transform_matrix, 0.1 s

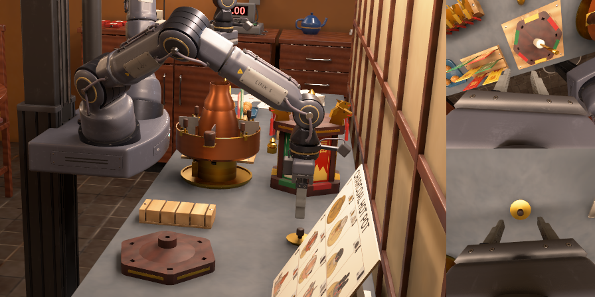R 569 -366 88, 0 0 -100, -1 -100 0, 72. L 285 408 261, 0 0 -100, -41 -91 0, 44. Base. Camera 560 -1842 651, -11 95 -28, 99 13 4
right matrix: 1.000 -0.010 -0.002 0.569 -0.010 -1.000 0.002 -0.366 -0.002 -0.002 -1.000 0.088; gripper: 0.072
left matrix: 0.911 -0.413 0.003 0.285 -0.413 -0.911 0.002 0.408 0.002 -0.003 -1.000 0.261; gripper: 0.044
base: 0.000 0.000 0.000

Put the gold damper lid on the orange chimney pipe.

right matrix: 1.000 -0.010 0.004 0.572 -0.010 -1.000 -0.001 -0.369 0.004 0.001 -1.000 0.081
left matrix: 0.911 -0.413 0.003 0.285 -0.413 -0.911 0.002 0.409 0.002 -0.003 -1.000 0.261
